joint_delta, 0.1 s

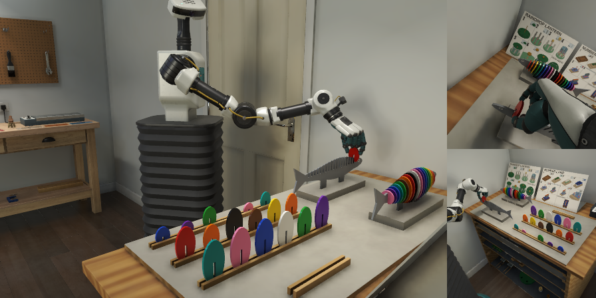R joints 52 -8 52 -26 -68 51, 710 -189 143, 17 15 -97, 77 -64 3, 23, tips 15 21 125, 15 72 126, 6 45 63, -10 43 56, -22 42 51. Torso joints 414. Base. Camera 488 -1537 439, -20 96 -22, 98 20 -1

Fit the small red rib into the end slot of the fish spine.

R504498491497496507485t501512498i501488497m500500500r500499500l500500500 B500500500
